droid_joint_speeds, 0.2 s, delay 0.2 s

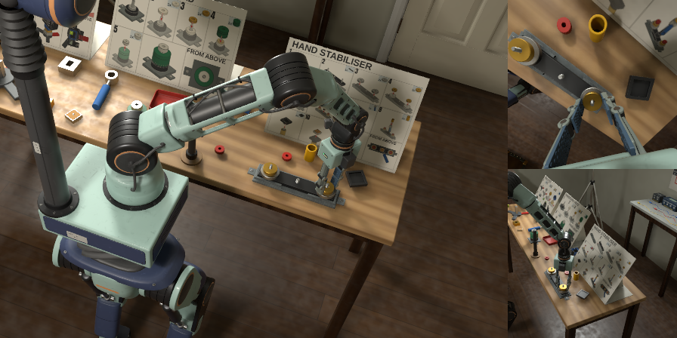R joints 67 55 24 91 -31 41 -81, 380 -416 59, 0 0 -100, 79 -61 0, 41. Torso joints 389. Base. Camera -749 -426 1425, 62 13 -77, 32 -94 11

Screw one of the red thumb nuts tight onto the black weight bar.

[0.00, 0.00, 0.00, 0.00, 0.00, 0.00, 0.00, 0.61, 0.000, 0.000, 0.000, 0.00]
